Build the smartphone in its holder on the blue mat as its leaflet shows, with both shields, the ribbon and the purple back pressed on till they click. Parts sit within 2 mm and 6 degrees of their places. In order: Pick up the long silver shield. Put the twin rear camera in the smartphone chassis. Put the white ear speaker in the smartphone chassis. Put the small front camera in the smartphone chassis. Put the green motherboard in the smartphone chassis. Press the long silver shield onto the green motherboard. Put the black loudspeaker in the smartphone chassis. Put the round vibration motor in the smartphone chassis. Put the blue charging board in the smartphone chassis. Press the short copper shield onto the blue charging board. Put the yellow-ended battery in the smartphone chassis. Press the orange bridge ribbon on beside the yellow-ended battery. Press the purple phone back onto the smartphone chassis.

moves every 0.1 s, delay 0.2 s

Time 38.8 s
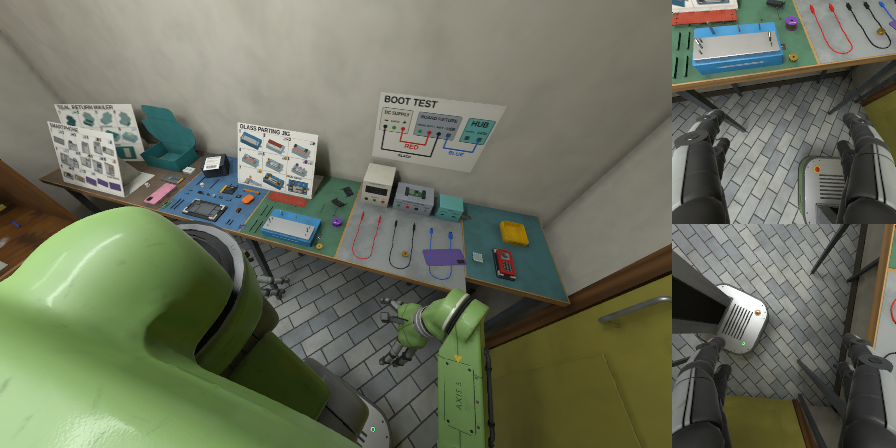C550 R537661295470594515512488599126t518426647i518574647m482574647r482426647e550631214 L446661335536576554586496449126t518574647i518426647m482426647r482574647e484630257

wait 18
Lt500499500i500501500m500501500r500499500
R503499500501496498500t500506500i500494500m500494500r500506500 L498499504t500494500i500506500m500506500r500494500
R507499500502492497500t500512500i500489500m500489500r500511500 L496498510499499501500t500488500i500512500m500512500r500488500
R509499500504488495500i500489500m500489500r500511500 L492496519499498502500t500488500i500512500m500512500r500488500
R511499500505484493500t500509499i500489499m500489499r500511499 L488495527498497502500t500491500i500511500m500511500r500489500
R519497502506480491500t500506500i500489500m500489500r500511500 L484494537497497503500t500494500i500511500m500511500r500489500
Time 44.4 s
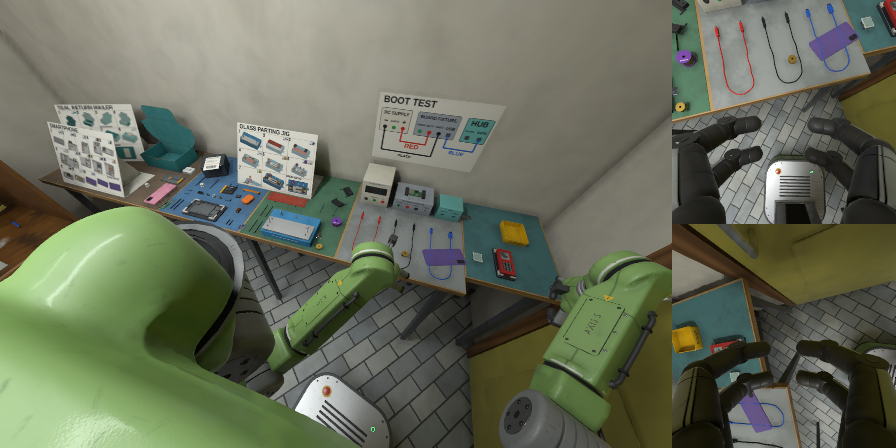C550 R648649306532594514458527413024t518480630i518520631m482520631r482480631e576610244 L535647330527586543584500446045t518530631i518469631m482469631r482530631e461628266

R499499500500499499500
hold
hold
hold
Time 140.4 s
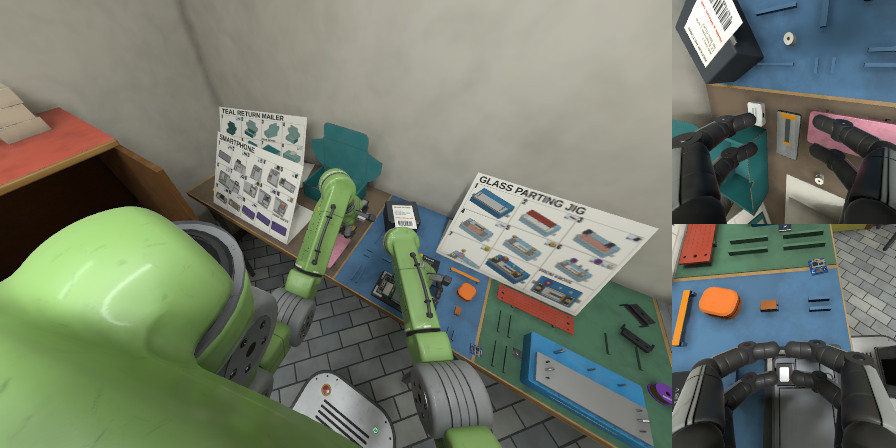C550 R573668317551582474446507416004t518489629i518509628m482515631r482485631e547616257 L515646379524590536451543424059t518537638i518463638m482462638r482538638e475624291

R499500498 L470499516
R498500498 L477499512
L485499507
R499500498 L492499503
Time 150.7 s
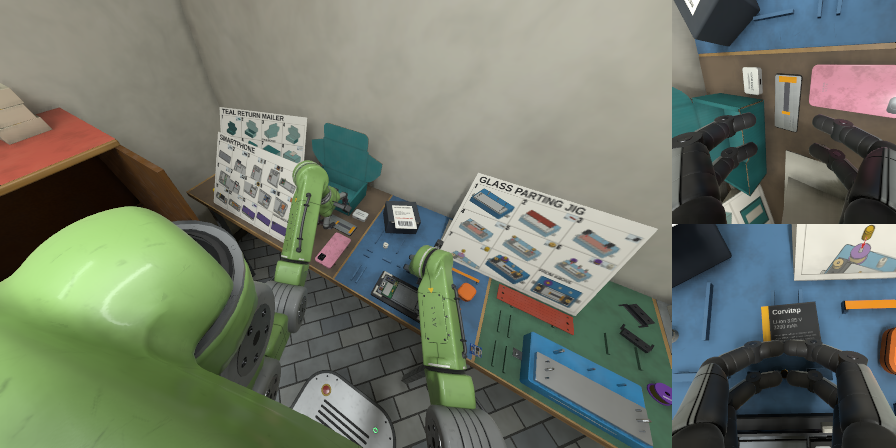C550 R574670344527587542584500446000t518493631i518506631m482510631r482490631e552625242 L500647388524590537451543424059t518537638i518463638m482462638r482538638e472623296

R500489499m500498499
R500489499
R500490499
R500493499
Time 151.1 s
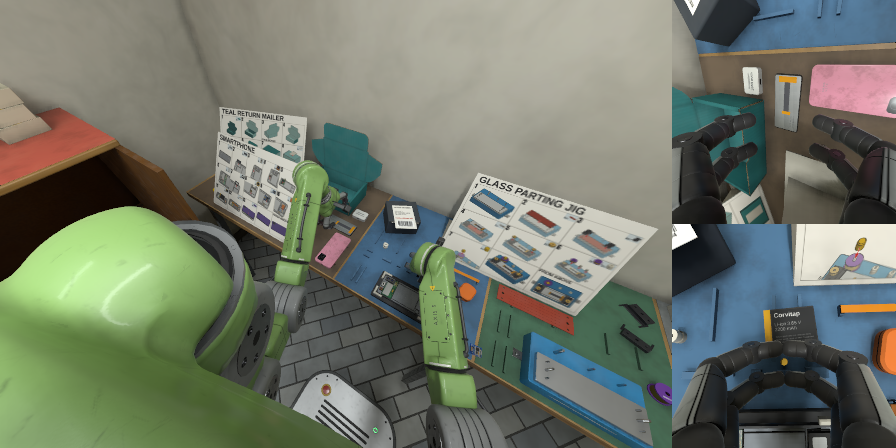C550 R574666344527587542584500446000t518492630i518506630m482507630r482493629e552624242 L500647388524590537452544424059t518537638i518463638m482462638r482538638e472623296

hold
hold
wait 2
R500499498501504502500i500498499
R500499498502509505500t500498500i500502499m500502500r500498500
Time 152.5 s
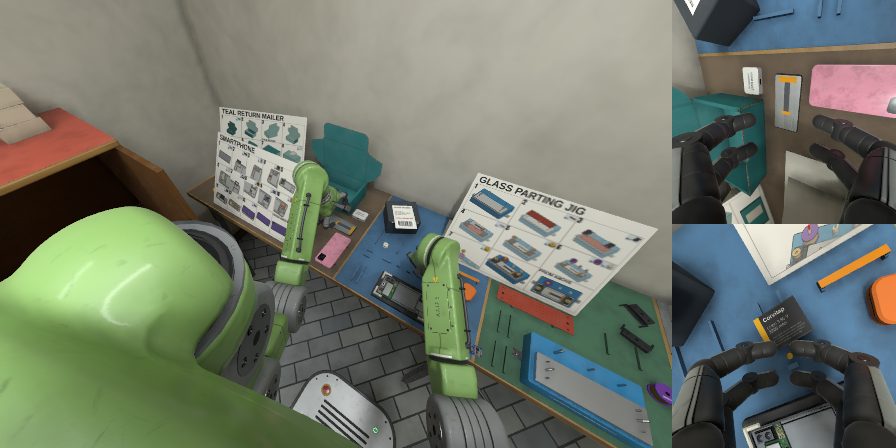C550 R573664343523591535545522413011t518486630i518514630m482514631r482486631e552623246 L500647388524590537451543424059t518537638i518463638m482462638r482538638e472623296

R499500497502527512500
R499501496502527511500
R499500497502527511500
R498501497502527511500
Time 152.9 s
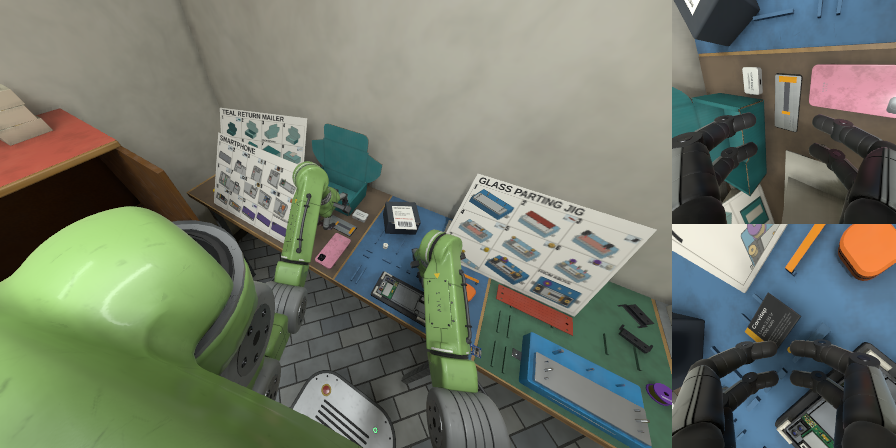C550 R573665343520593531510530405012t518486630i518514630m482514631r482486631e553623248 L500647388524590537451543424059t518537638i518463638m482462638r482538638e472623296

R499501497501527511500
R499501496501528510500
R499502496500528509500
R499502497500528509500
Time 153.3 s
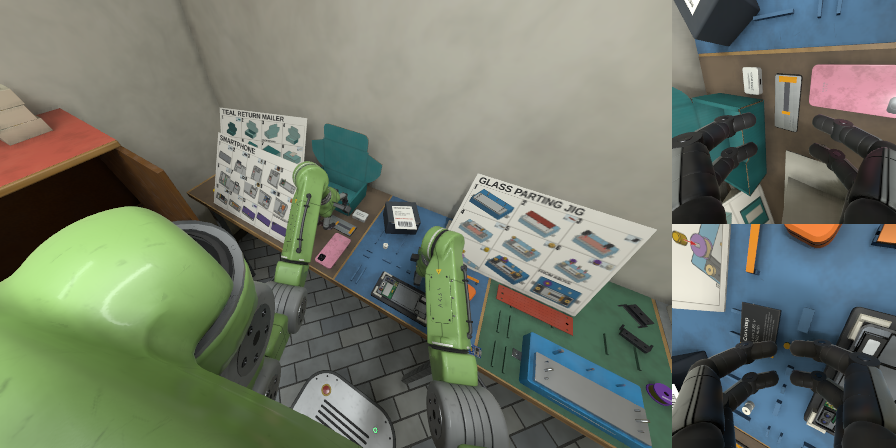C550 R572666342516595526469530410012t518486630i518514630m482514631r482486631e554623250 L500647388524590537451543424059t518537638i518463638m482462638r482538638e472623296

R499501497500528509500
R499502497501528509500
R499502498500529508500
R500501498500529507500
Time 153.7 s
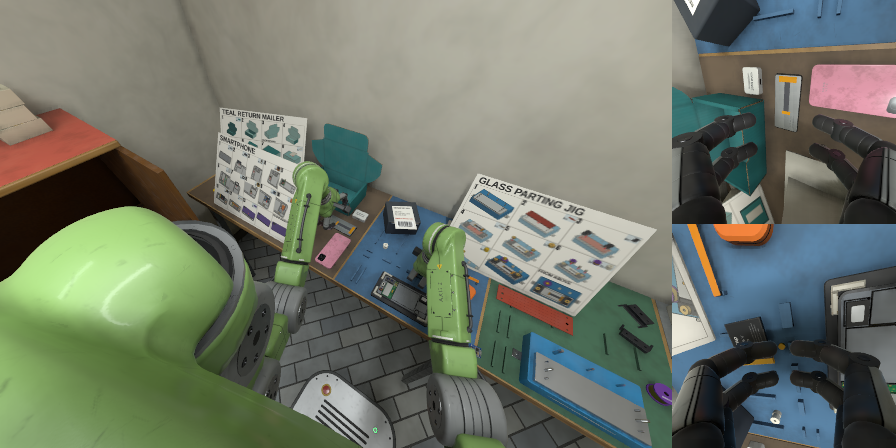C550 R572667341513597520432524430012t518486630i518514630m482514631r482486631e554623253 L500647388524590537451544424059t518537638i518463638m482462638r482538638e472623296

R500501498499528507500
R499501497499528507500
R499501498499529507500
R500501498499529506500
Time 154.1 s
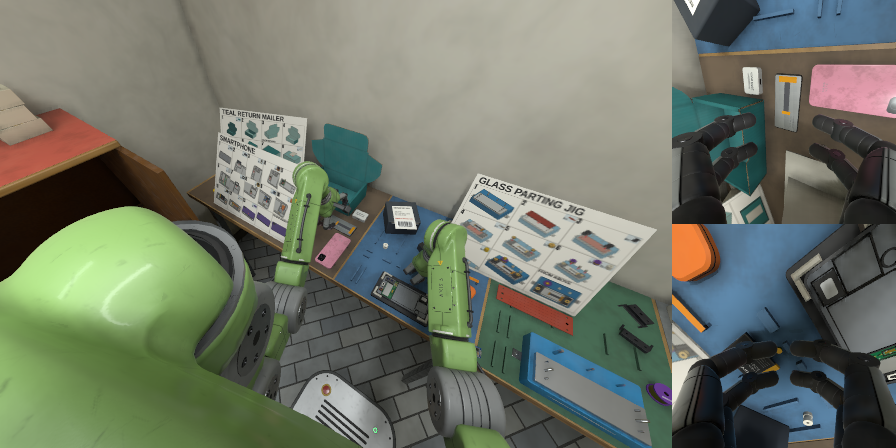C550 R572668340510598515408515464012t518486630i518514630m482514631r482486631e555623255 L500647388524590537452544424059t518537638i518463638m482462638r482538638e472623296

R500501498498529506500
R500500498498529505500
R500500499498529505500
R500501498498528504500
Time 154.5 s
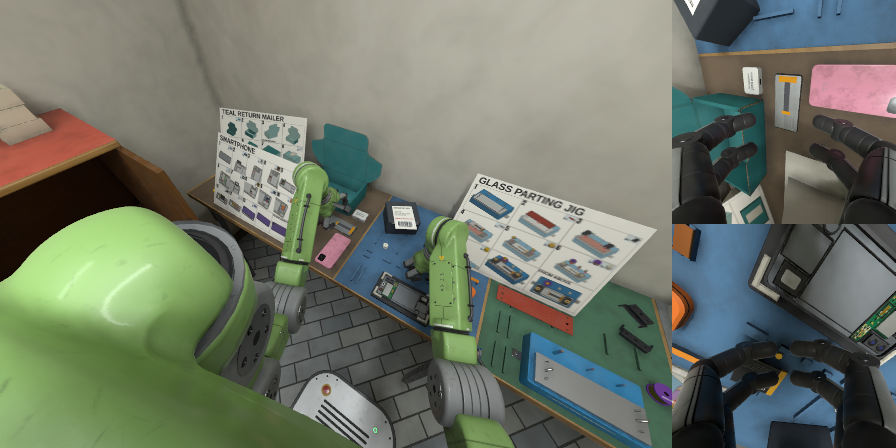C550 R571669339506599510400506504012t518486630i518514630m482514631r482486631e556623258 L500647388524590537451544424059t518537638i518463638m482462638r482538638e472623296

R500500498498524504500
R500500498498519503500
R500500499499513502500
R500500498499508501500
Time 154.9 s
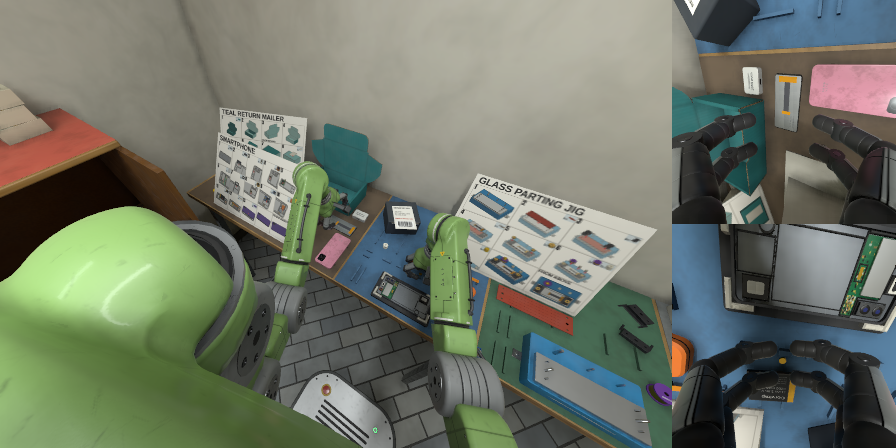C550 R571669339503600505409501542012t518486630i518514630m482514631r482486631e557622261 L500647388524590537452544424059t518537638i518463638m482462638r482538638e472623296

R500499498500504500500
hold
hold
hold
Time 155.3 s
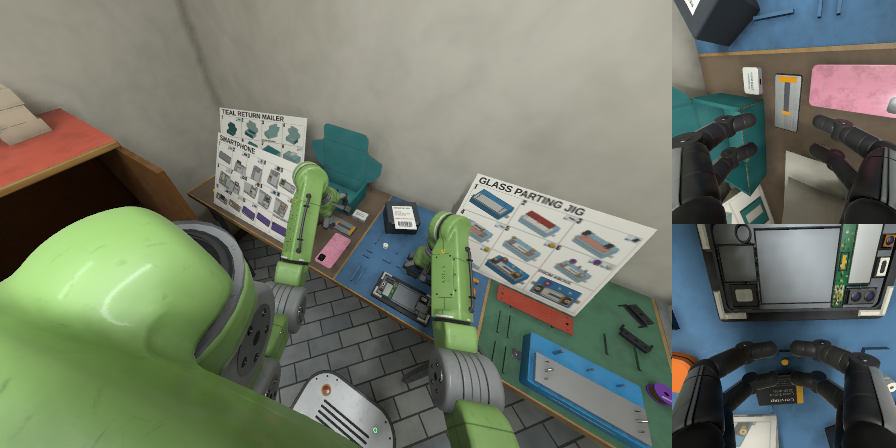C550 R571669339502600503416500554012t518486630i518514630m482514631r482486631e557622262 L499647388524590537451543424059t518537638i518463638m482462638r482538638e472623296

hold
R500506500
R500513500
R500514500
R500510499500500501500
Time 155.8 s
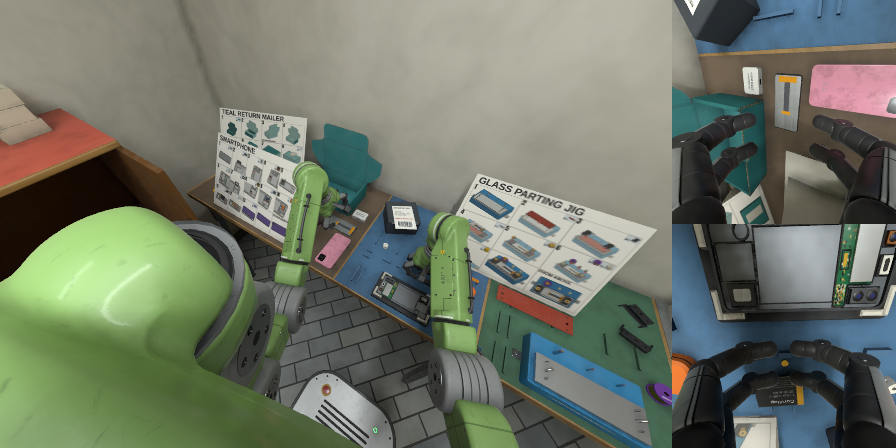C550 R571671339502600503416500554012t518486630i518514630m482514631r482486631e557622262 L500647388524590537451544424059t518537638i518463638m482462638r482538638e472623296

R500508499
R500507499
R500503499
hold
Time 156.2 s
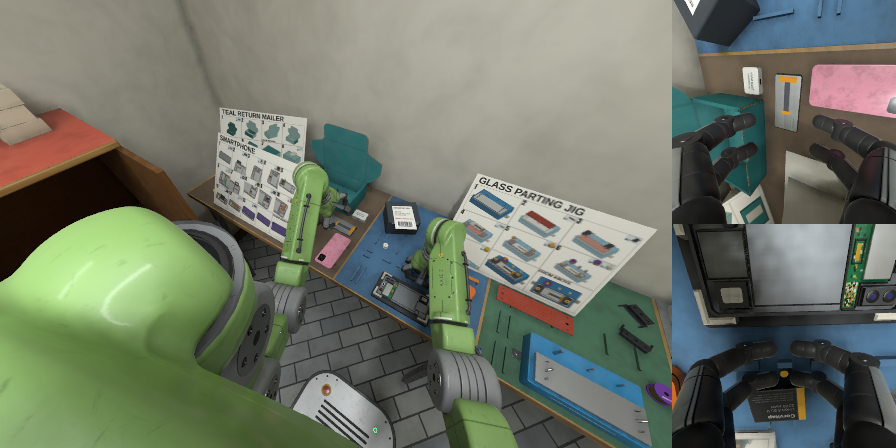C550 R571676339501600503416500554012t518486630i518514630m482514631r482486631e557624262 L499647388524590537451544424059t518537638i518463638m482462638r482538638e472623296

Rt500500501
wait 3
Rt500503500i500498501m500497500r500503500
Rt500505500i500496501m500495500r500505500
Ri500495500m500495500
Rt500504500i500495500m500495500r500505500
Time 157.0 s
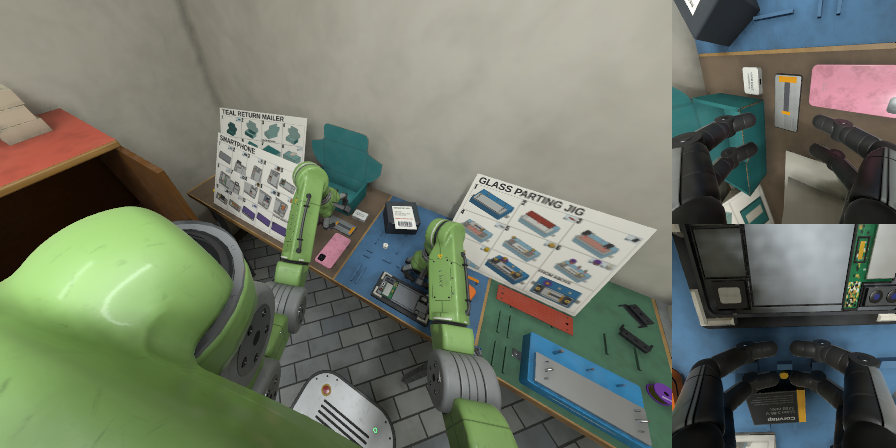C550 R571676339501600503416500554010t518488631i518513631m482513631r482487631e557624262 L500647388524590537451543424059t518537638i518463638m482462638r482538638e472623296

Rt500504500i500495500m500499500r500501500
Ri500495500
Rt500501500i500498500m500498499
R500498499t500500499i500497498m500495498r500505498
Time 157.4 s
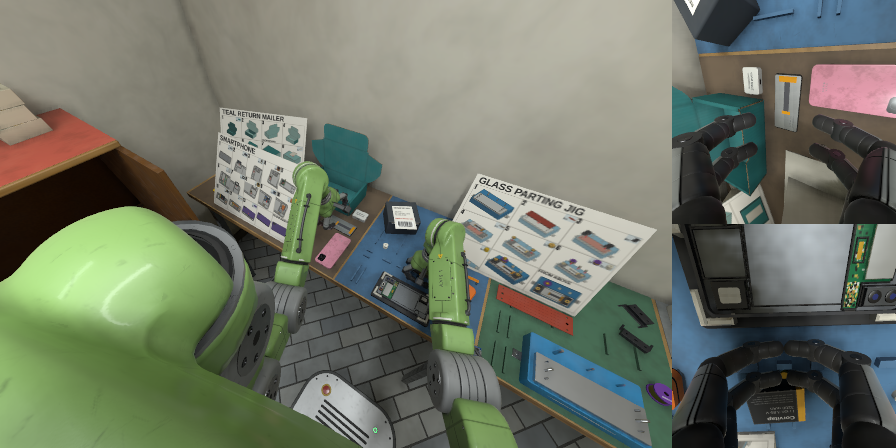C550 R571676339502600503416500554000t518493631i518508631m482510631r482490631e557624262 L500647388524590537452544424059t518537638i518463638m482462638r482538638e472623296

R501494499t500501497i500496496m500493496r500507496
R501491499
R500489498t500502498r500507496
R499490498
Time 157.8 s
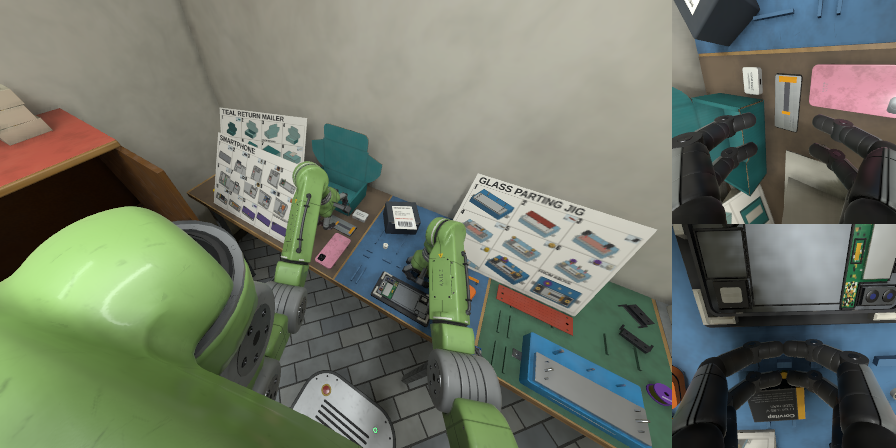C550 R571675339502600503416500554000t518493630i518506630m482510631r482490631e557624262 L500647388524590537451543424059t518537638i518463638m482462638r482538638e472623296

R500490499i500497499
hold
R500497499
Rt500500501i500499500m500495498r500505498
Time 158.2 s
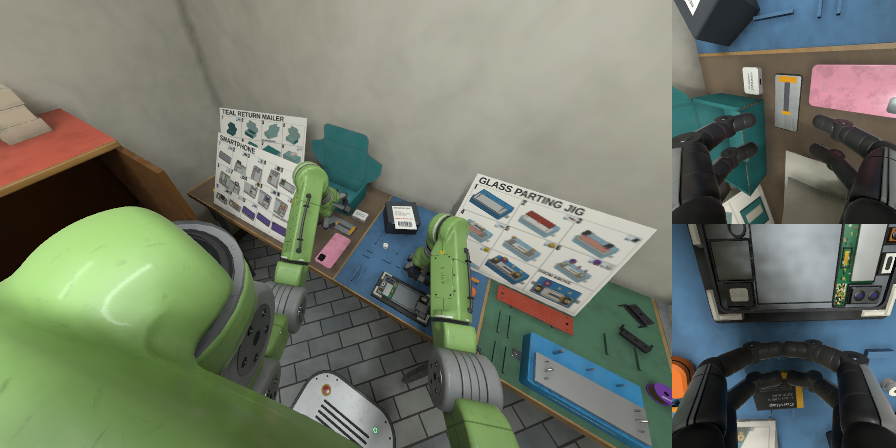C550 R571671339502600503416500554000t518493629i518506629m482510631r482490631e557623262 L500647388524590537452544424059t518537638i518463638m482462638r482538638e472623296

hold
hold
R501496498500495500500t500501499i500499499 L499492499e500501506
R502493498500490500500t500501499e501500501 L498484500e501497507
R503491497500483500500 L496476501
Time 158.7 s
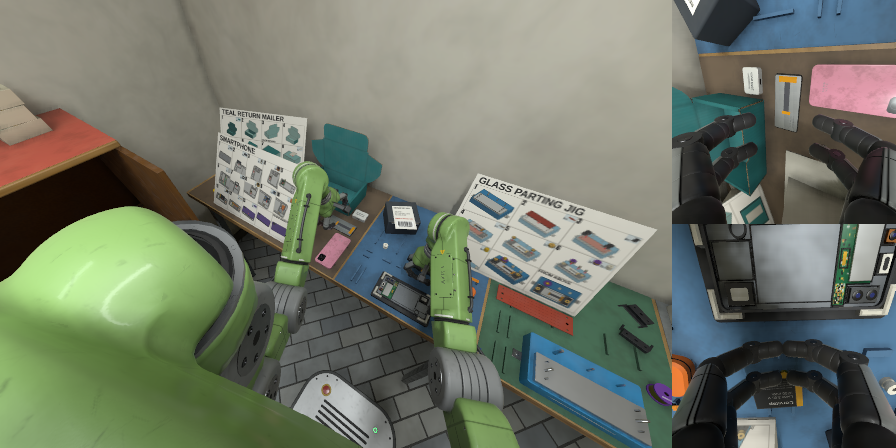C550 R571670339501600503414500552000t518492630i518506630m482510632r482490632e557622262 L499646388524590537452544424059t518537638i518463638m482462638r482538638e472623296

R503491497500478500500 L495472502
R502490497499474500500 L496476501
R502490497499472500500 L497483500
R501491498500470499500 L499491499
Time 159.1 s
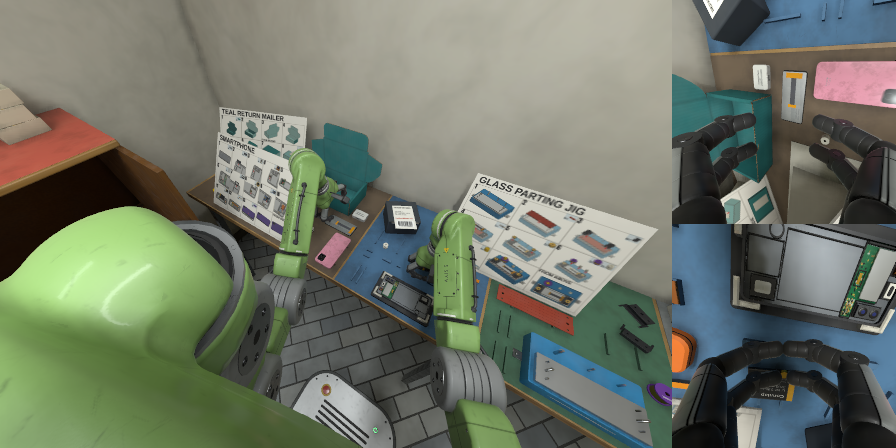C550 R571667339501600503405500530000t518493630i518506630m482510632r482490632e558621262 L498637389524590537452544424059t518537638i518463638m482462638r482538638e472620299

R500493498501470498500
R498494499503470497500
R497494500504470496500 L500499499
R495494501504470495500
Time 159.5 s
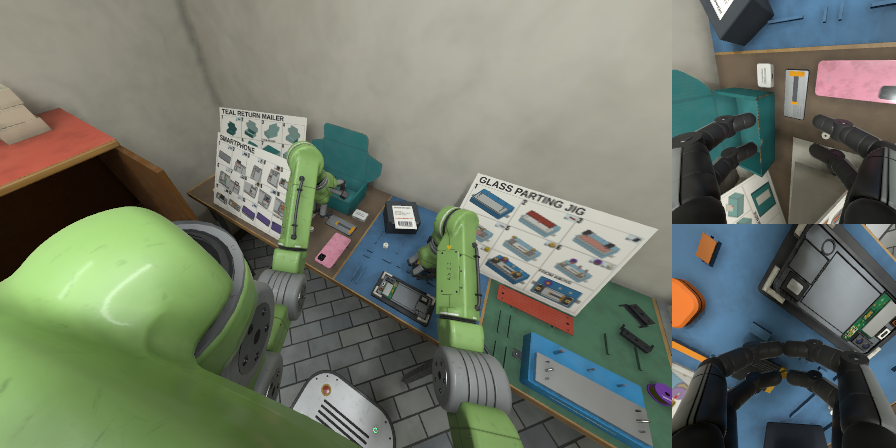C550 R572664338502600505402502483000t518493630i518506630m482510632r482490632e558618261 L497634389524590537452543424059t518537638i518463638m482462638r482538638e472617300

R493495501504470493500
R491496502505470492500
R490496503506471491500
R488496504506471490500
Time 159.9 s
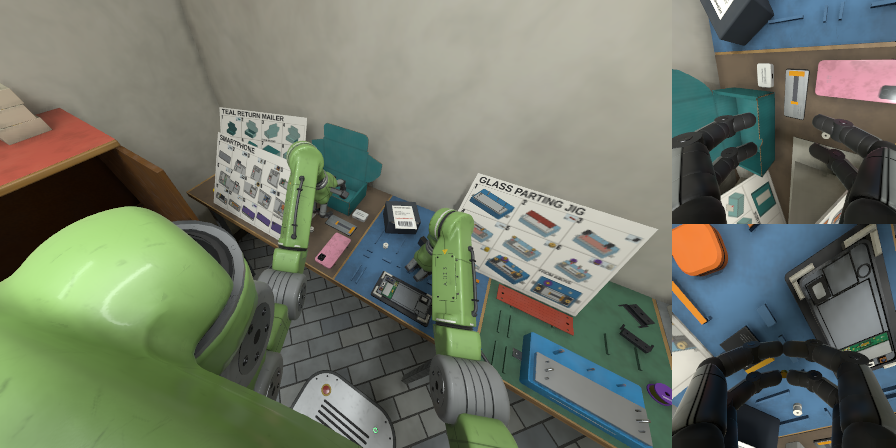C550 R570662339506599511415511448000t518493630i518506630m482510632r482490632e556619259 L497634389524590537451543424059t518537638i518463638m482462638r482538638e472617301

R487497505505471488500
R485497506505471487500
R484497506505472486500
R482497507505472485500
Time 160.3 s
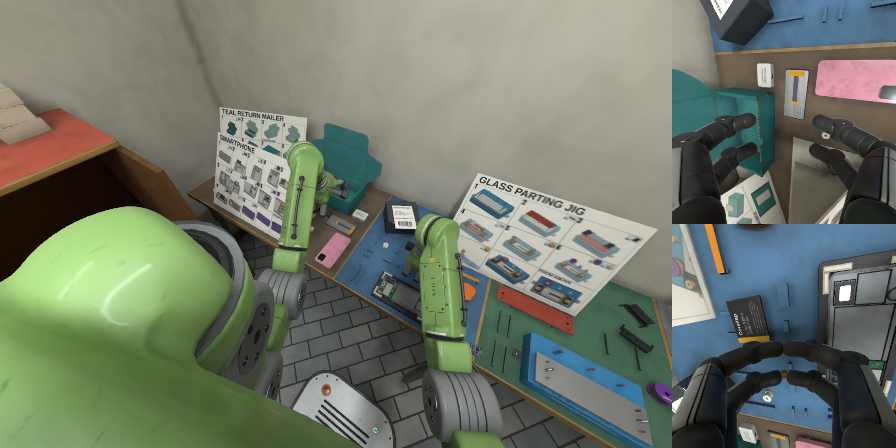C550 R565661342514596523446527420000t518493630i518506630m482510632r482490632e552621254 L497634389524590537451543424059t518537638i518463638m482462638r482538638e472617301

R481498507505473483500
R480498507504473482500
R480498508504474481500
R479499508504474480500
